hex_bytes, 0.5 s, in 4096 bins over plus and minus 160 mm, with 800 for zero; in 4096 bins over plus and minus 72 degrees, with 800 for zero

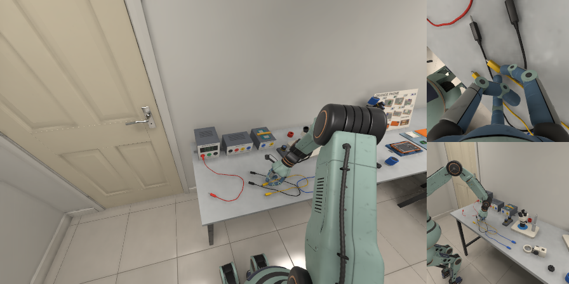R 306 712 410, -40 91 -15, 85 43 32, 20, tips 0 27 99, 11 7 147, -12 6 147. Base. Camera 1498, 0 70 71, 100 0 0

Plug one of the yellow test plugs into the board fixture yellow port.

7FC83287A800800800DB680081481E800800800800800800800800800
